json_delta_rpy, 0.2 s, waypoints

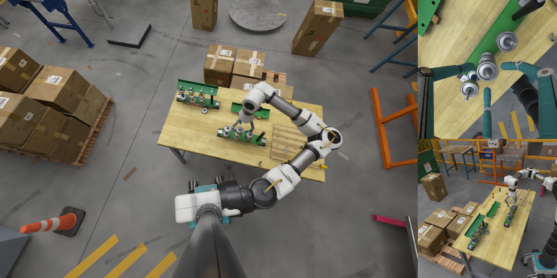R 417 -263 187, 0 0 -100, -97 22 0, 58, tips 0 -35 199, 31 18 199, -30 17 199. Base. Camera 43 -17 1046, 36 -4 -93, -13 -99 0

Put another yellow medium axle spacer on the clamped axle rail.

{"arm": {"position": {"x": 0.2, "y": -0.2, "z": 36.9}, "rotation": {"roll": 0.0, "pitch": 0.1, "yaw": 0.0}, "thumb": {"thumb_x": 0.0, "thumb_y": -0.1, "thumb_z": 0.0}, "index": {"index_x": 0.2, "index_y": 0.3, "index_z": 0.0}, "middle": {"middle_x": -0.4, "middle_y": 0.1, "middle_z": 0.0}}}
